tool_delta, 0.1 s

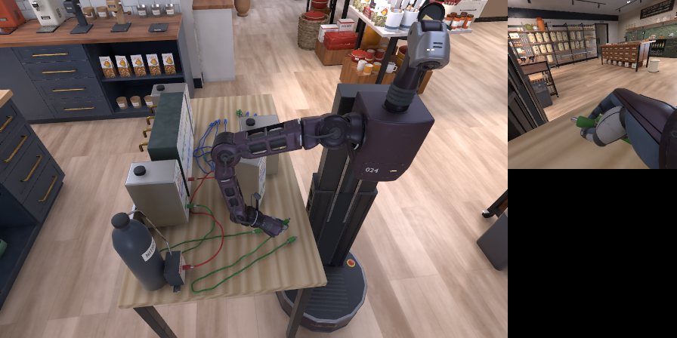R 114 914 599, 56 68 48, 69 -5 -72, 5, tips 14 27 104, 13 52 105, 6 38 53, -8 36 47, -18 35 43. Base. Camera 1830, 0 71 70, 100 0 0

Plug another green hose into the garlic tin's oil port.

R506486508518515481495t503518494i503484494m500500500r500499501l500500500
